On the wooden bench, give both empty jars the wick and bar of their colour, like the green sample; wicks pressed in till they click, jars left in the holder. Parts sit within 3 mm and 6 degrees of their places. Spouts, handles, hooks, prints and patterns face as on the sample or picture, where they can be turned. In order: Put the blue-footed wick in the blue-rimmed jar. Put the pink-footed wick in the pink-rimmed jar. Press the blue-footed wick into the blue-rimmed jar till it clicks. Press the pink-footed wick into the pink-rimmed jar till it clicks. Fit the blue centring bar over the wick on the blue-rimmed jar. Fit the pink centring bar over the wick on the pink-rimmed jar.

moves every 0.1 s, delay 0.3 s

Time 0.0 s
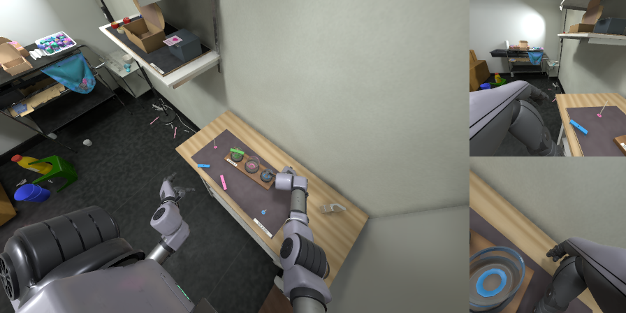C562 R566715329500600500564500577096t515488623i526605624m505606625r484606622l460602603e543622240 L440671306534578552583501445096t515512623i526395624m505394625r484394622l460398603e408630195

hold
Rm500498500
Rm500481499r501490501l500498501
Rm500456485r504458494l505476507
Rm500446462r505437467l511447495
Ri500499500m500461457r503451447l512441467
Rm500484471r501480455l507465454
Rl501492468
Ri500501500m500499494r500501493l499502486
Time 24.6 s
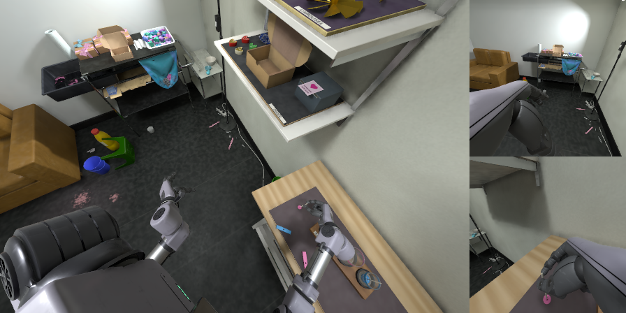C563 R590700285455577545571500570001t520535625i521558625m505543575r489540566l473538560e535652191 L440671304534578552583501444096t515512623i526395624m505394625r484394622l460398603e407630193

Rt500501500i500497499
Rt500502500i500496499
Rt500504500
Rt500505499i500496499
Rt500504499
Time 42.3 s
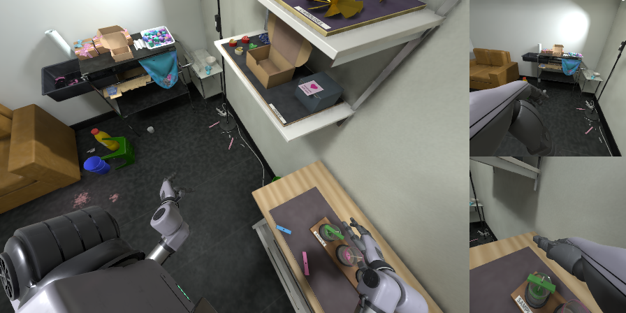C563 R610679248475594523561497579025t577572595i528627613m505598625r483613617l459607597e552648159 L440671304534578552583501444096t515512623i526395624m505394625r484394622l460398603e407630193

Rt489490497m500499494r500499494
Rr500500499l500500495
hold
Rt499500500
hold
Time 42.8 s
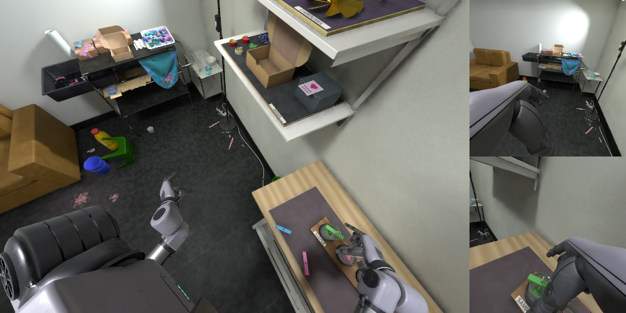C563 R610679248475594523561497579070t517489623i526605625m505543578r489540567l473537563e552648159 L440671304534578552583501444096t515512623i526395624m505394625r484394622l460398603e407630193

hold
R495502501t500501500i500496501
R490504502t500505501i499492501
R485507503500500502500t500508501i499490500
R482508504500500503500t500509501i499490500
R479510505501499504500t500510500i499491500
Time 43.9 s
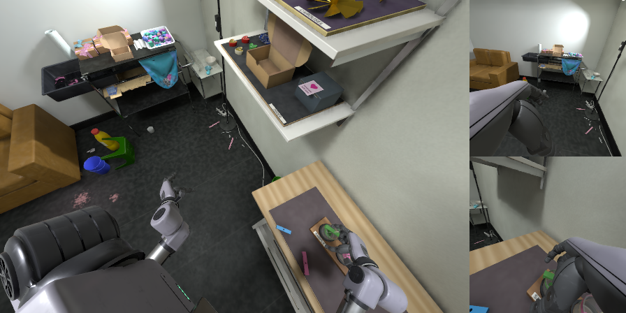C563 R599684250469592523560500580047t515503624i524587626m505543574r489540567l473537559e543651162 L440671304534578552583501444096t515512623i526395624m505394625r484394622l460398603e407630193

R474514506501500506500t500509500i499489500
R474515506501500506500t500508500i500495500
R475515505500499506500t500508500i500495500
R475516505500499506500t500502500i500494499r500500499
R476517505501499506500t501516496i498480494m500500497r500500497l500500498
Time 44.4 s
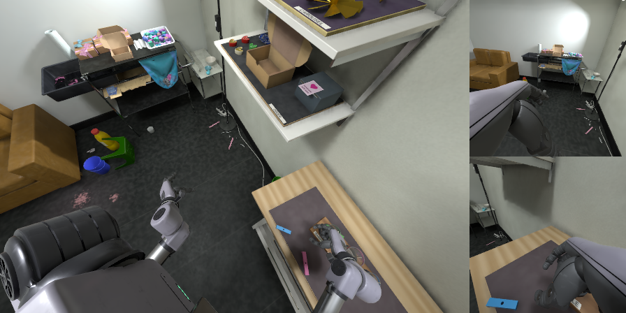C563 R585691253459588524560506580022t515519624i522569626m505543574r489540567l473537559e532653166 L440671304534578552583501444096t515512623i526395624m505394625r484394622l460398603e407630194

R476518505501500506500t500501500i500500501m500501500r500500499l500501500
R478519505500500506500t499501500i500502501m500500501r500500501l500500501
R479520505500499506500t499496501i501510502l500500501
R483519504500499505500
R487518502500500504500t500499501
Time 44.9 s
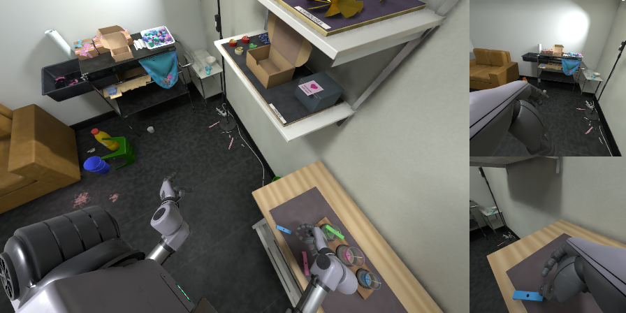C563 R572700256450583524558511581002t516532623i521555623m505544573r489540565l473538558e523654169 L440671304534578552583501444096t515512623i526395624m505394625r484394622l460398603e407630194

R492515502
R496512501
hold
R500502500
hold
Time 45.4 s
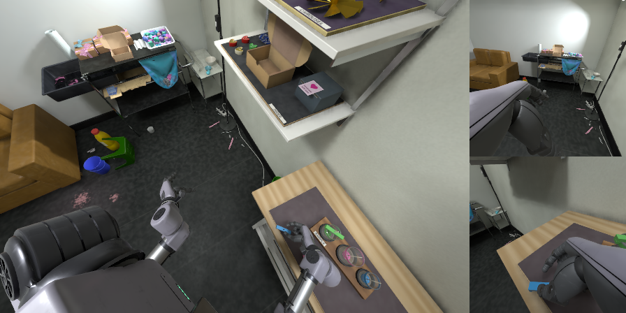C563 R563709258443578524556516581011t515528625i522565625m505543574r489540566l473538560e519654172 L440671304534578552583501444096t515512623i526395624m505394625r484394622l460398603e407630194

R500500500
R500502500
R500510500
R500519500
R500521499
R500517499
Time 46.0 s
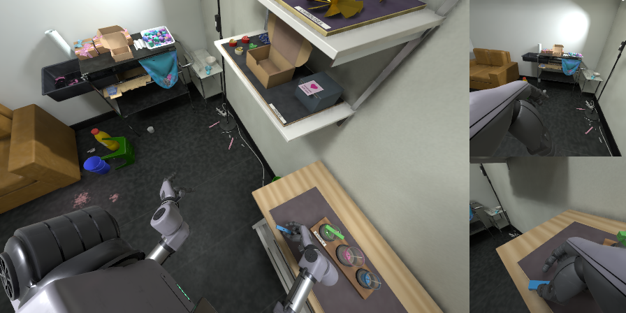C563 R563711258443579524556516581011t515528625i522565625m505543574r489540566l473538560e519654172 L440671304534578552583501444096t515512623i526395624m505394625r484394622l460398603e407630194

R501509500
hold
hold
hold
Rt500503500
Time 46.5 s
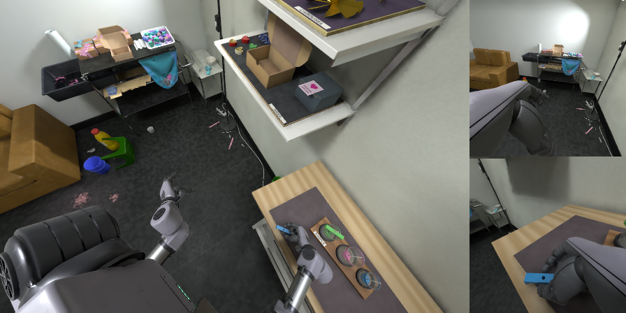C563 R563720258443579524556516581011t515528625i522565625m505543574r489540566l473538560e521654174 L440671304534578552583501444096t515512623i526395624m505394625r484394622l460398603e407630194

Rt500507500i500496501
Ri500496500
Rt500505500i500495500
Rt500502499
Rt501508497i499492497m500500499r500500499l500500499
Rt502514495i499486495m500500497r500500497l500500497
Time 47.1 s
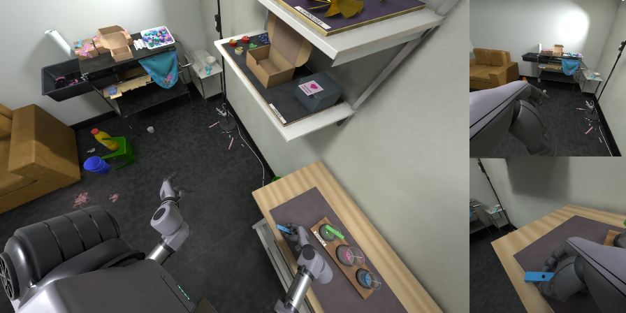C563 R563720258443579524556516581004t515533625i522562626m505543574r489540566l473538560e521654174 L440671304534578552583501444096t515512623i526395624m505394625r484394622l460398603e407630194

Rt502518494i499483493
R500499500m500500497r500500497l500500498
R501492499m500500497r500500497l500500498
R505484497t505516495m500500497r500500497l500500498
R515475491500503500500m500500497r500500497l500500498
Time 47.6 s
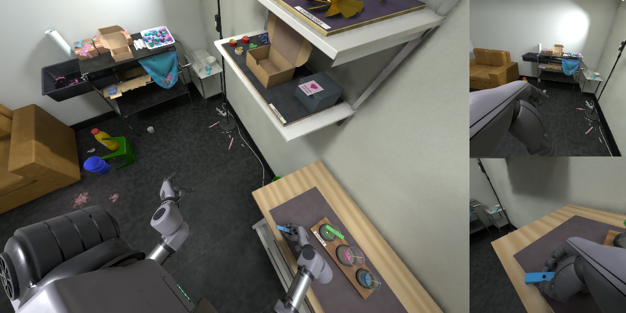C563 R563720258443579524556516581001t513536624i522560625m505544572r489540563l473538557e521654174 L440671304534578552583501444096t515512623i526395624m505394625r484394622l460398603e407630194

R524469484500507500500
R533469478500509500500t505516494m500500497r500501497l500501498
R539472474501510500500
R544475472501511500500m500500497l500501498
R545478470500511500500r500501499l500501498
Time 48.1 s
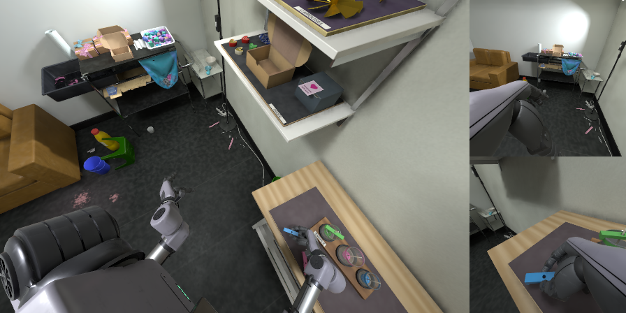C563 R570708253445579528562516577001t513535624i522560625m505544567r489540559l473538554e523654168 L440671304534578552583501444096t515512623i526395624m505394625r484394622l460398603e407630194

R546481471500510500500
R547484470500510500500m500501499r500501499l500501499
R548486470500511500500
R547487469500511500500
R546489470500510500500
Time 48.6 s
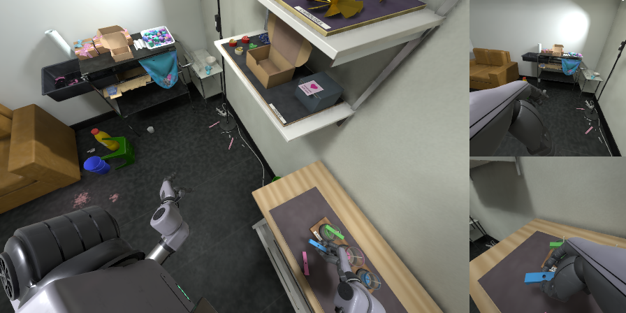C563 R594696239451579538575516564001t514536624i522560625m505544564r488542556l472539551e540648148 L440671304534578552583501444096t515512623i526395624m505394625r484394622l460398603e407630194

R548490469500510500500
R548492470500511500500
R548494469500511499500
R546496470500510499500
R545499471500510500500
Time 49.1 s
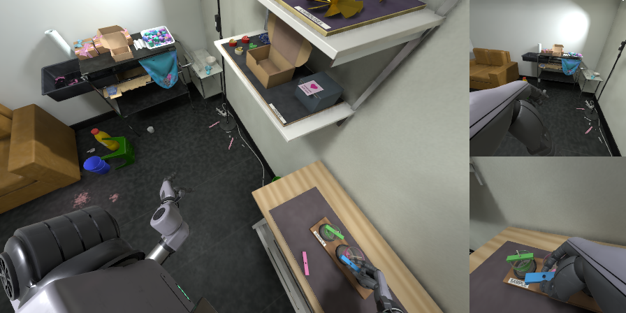C563 R619690223459579546586516549002t514536624i522560625m505545563r488542556l472540551e559634132 L440671304534578552583501444096t515512623i526395624m505394625r484394622l460398603e407630194

R537504477500507500500
R526508484500504500500
R513507491500502499500
R504503497t506516495r500501500
hold
